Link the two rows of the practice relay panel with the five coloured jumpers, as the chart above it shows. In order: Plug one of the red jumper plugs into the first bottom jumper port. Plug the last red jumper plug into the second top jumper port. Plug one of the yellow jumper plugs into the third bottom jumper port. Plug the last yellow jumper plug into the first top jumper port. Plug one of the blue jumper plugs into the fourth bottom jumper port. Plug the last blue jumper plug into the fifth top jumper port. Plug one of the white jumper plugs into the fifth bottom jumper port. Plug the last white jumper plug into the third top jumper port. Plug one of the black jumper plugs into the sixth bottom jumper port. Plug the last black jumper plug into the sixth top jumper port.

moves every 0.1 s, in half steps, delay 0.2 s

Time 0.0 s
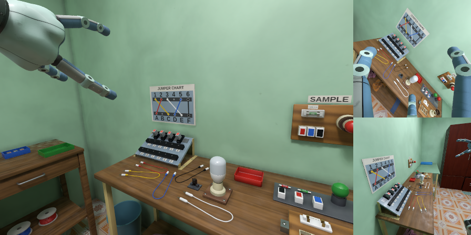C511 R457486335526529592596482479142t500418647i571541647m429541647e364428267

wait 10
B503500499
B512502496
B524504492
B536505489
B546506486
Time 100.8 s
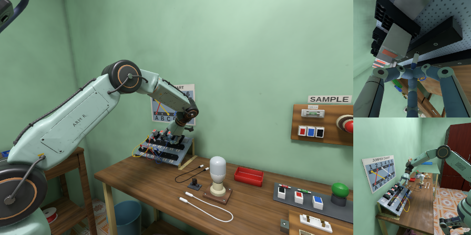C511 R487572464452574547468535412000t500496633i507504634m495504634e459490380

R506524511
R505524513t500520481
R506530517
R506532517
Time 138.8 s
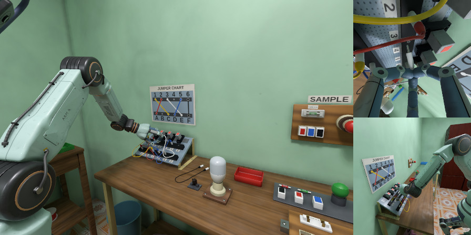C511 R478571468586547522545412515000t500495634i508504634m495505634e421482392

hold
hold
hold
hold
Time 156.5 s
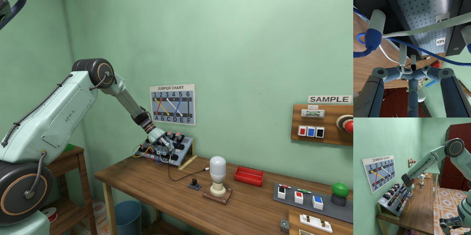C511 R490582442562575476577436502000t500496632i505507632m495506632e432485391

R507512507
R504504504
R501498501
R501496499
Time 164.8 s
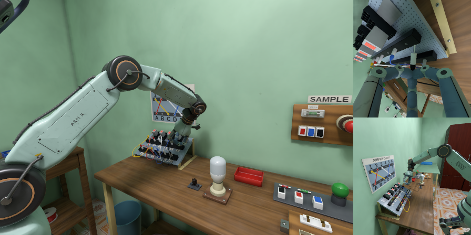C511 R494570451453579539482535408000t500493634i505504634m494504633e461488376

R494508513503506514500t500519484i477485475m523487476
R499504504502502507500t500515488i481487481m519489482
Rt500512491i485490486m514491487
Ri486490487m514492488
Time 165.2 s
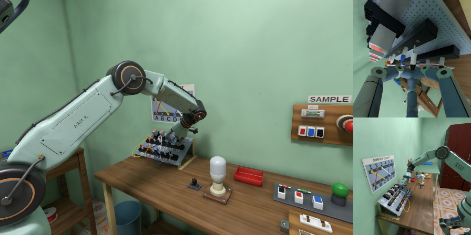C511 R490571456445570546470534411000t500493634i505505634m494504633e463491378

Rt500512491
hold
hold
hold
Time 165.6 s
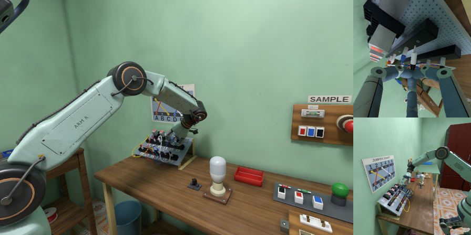C511 R490571456445570546469534411000t500493634i505505634m494504634e463491378

hold
hold
hold
hold
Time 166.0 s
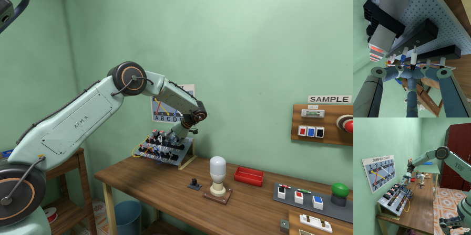C511 R490571456445570546469534411000t500493634i505505634m494504634e463491378

hold
hold
hold
hold
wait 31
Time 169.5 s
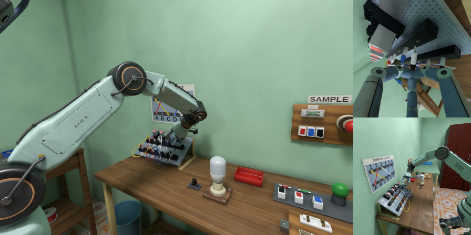C511 R490571456445570546469534411000t500493634i505505634m494504634e463491378

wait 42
R506504500
R510508498
R506510500
R497510503
R490510505
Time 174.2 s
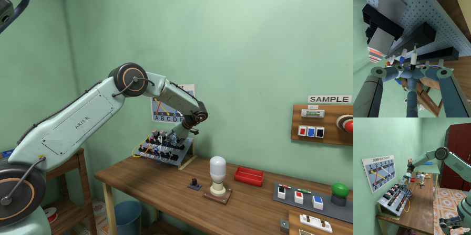C511 R491572456445570546469534411000t500493634i505505634m494504634e464493378

R490508505
R493508505
R493508505
R496508504
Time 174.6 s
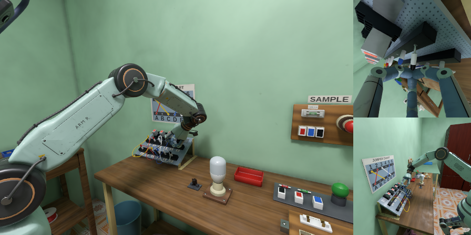C511 R490574457445570546469534411000t500493634i505505634m494504634e463493379

R500504503500502500500
R504498501499508501500
R508492500495514506500
R511490499492522509500
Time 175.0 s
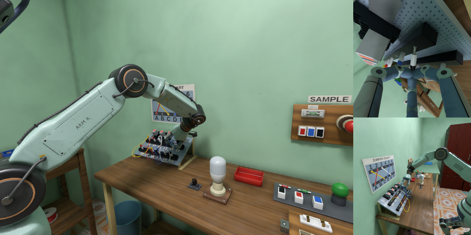C511 R490575457445570547467533412000t500493634i505505634m494504634e463493379

R514488499489530512500
R516488501488532513500t500513490i484489485m515491486
R519490503489532512500t500515488i482488482m518489483
R521492503489534512500t500513490i484489485m515491486
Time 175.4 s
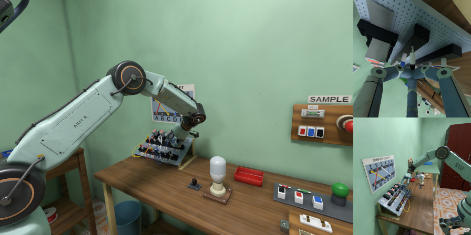C511 R492572457450569552447523418000t500493634i505505634m494504634e463490377

R519496503491532513500t500515488i482488482m518489483
R511498502495518509500t500516486i480486479m520488480
R506502503497506503500t500518484i478485475m522487476
R501502501t500520482i476484472m524486473
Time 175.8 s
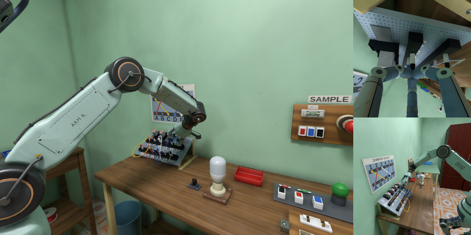C511 R496571458455569557430513430000t500493634i505505634m494504634e462489375

Rt500521480i474483469m526485470
hold
R500504503t500518484i477485475m523487476
R503510506t500515488i481487481m519489482
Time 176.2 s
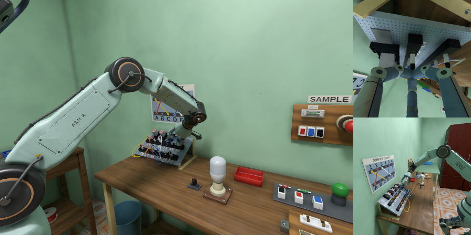C511 R496571458455569557430513430000t500493634i505505634m494504633e462489375

R505514507t500512490i484489485m515491486
R505518507t500514488i482488482m518489483
R505524510t500516486i480486479m520488480
R506524511t500518485i478485476m522487477
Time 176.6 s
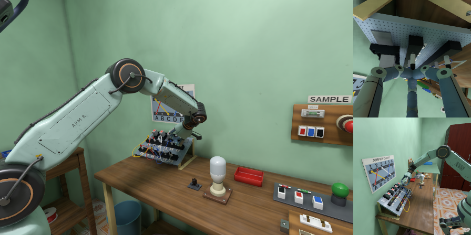C511 R497572459455569557430513430000t500493634i505505634m494504634e463490376

R508528512t500520483i476484473m524486474
R508534515t500521481i474483470m526484471
hold
hold
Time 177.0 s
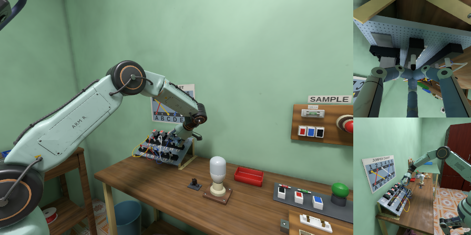C511 R497573459456569558430514430000t500495633i504506633m494505633e464491377

R503526508
R502516504
R500508500
R499502499
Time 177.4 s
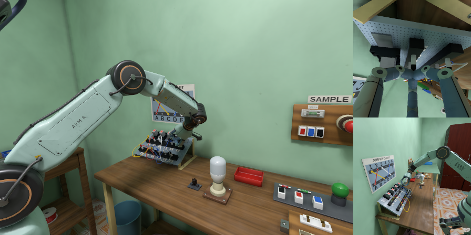C511 R497573459456569557430513430000t500495633i504506633m494505633e463491377

R497498497
R497496497
R497496497t500518484i477484475m522486476
Rt500514488i481486481m519488482
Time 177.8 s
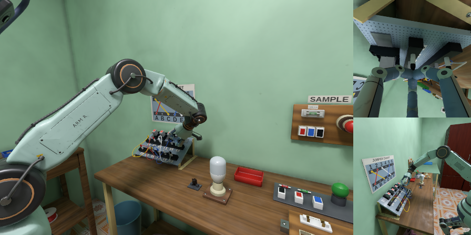C511 R497572459456569557430513430000t500494633i504505634m494504633e463490376

Rt500516487i480486479m520488480
Rt500518485i478484476m522487477
Rt500518483i477484474m523486475
Rt500513488i483488482m517490483
Rt500501495i496495493m504497493
Rt500493498i507501498m495502498
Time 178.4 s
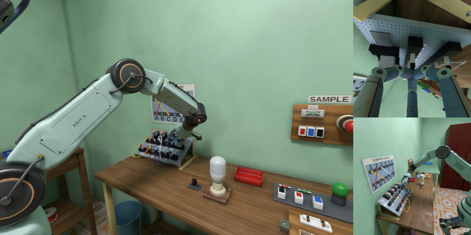C511 R497572459455569557430513430000t500494634i504505634m494504634e463490376

Rt500492499i508502499m493504499
Rt500493500i509503500m492505501
Rt500497501i504502501m496503502
Rm499501501
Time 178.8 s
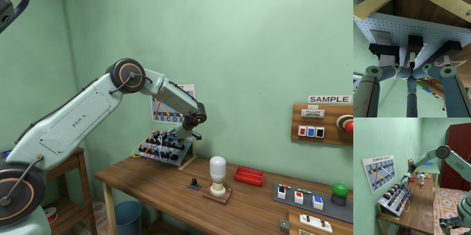C511 R496572458455569557430513430011t500486632i511506632m489506632e462489376

Rt500498500i502502500m498501500
R503496497
R505492494
R513484495
R521474495t500494500i505503500m495503500
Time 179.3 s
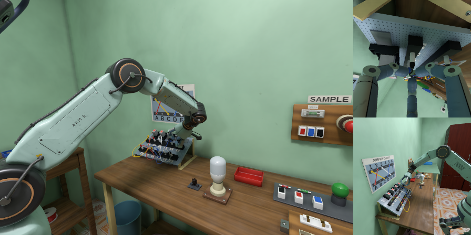C511 R497571458455569557430513430017t500483632i514508632m486508632e463489375

R529462492t500484501i514508501m486508501
R535452486
R530450470500502492500t500490501
R521454454499506483500
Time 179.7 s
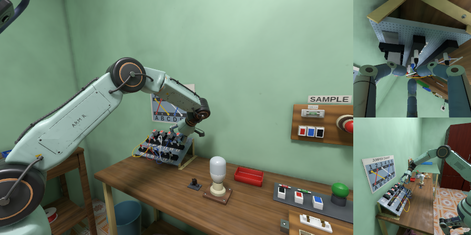C511 R502564456455569557430513430035t500473633i522513633m478513633e464489374

R504462439499510472500
R493472431498512463500
R482478427498514458500
R478484426498514455500
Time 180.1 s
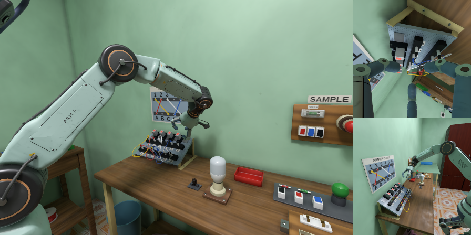C511 R506555446470575559429524434050t500467634i528517633m472516634e453475364

R475486426498514455500
R477490427499516456500
R477492433499514456500
R480496441498512460500
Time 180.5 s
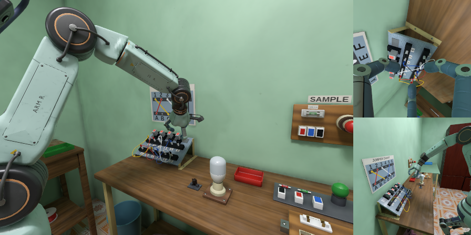C511 R502552429504579561434548442050t500467634i528517633m471516634e431461350

R490498458499510469500
R497500476499508480500
R501502490499504489500
hold
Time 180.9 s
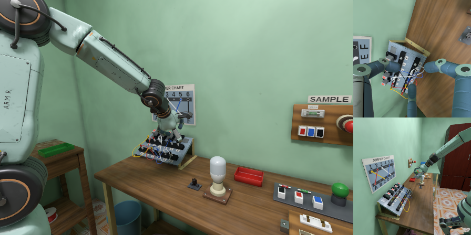C511 R499551418530575559444564447050t500467634i528517633m471516634e418457342

hold
hold
hold
hold
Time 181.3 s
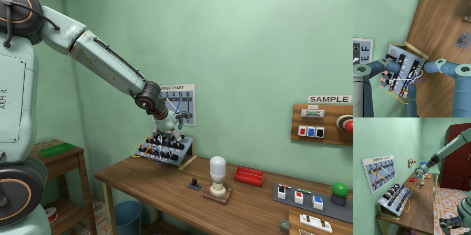C511 R499551417533574559446566448050t500467634i528517633m471516634e418456342

hold
hold
hold
hold
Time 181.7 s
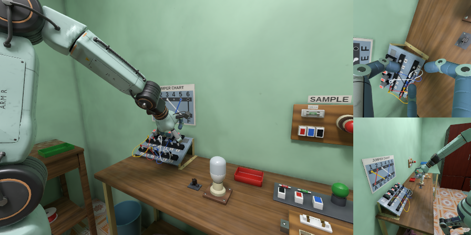C511 R499551418533574559446566448050t500467634i528517633m471516634e418457342

hold
hold
hold
hold
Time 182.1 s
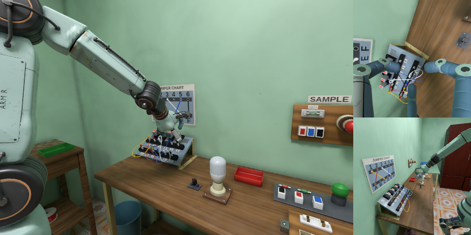C511 R499551418533574559446566448050t500467634i528517633m471516634e418457342

done
